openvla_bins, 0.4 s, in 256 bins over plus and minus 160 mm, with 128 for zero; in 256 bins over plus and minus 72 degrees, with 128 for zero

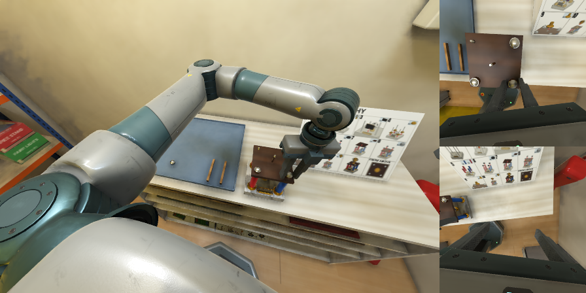R 548 38 296, 0 66 75, 88 35 -31, 128. L 235 94 496, 0 66 75, 100 2 -2, 34. Head 28 49. Camera 605, 0 -66 -75

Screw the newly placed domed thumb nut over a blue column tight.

128 128 128 128 128 128 255 128 128 129 128 73 65 68 128 128
